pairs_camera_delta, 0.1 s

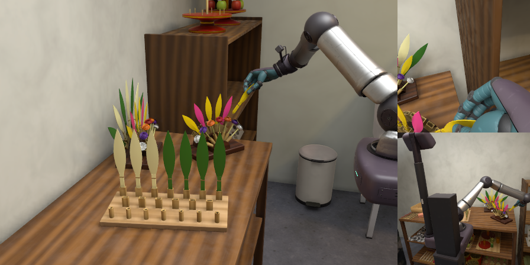R 200 -167 1565, -55 82 -14, -66 -33 67, 0, tips 17 41 124, 22 54 123, 4 52 121, -10 40 67, -22 39 60. Base. Camera 619, -1 -94 -35

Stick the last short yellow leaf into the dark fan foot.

position x=-9 y=+18 z=+0 rotation rx=+0.0 ry=-0.3 rz=+0.2 thumb thumb_x=+1 thumb_y=+19 thumb_z=-8 index index_x=-1 index_y=-9 index_z=-4 middle middle_x=+1 middle_y=-8 middle_z=-5 ring ring_x=+0 ring_y=+0 ring_z=+0 little little_x=+0 little_y=+0 little_z=+0 | base forward=+0 left=+0 turn_left=+0.0
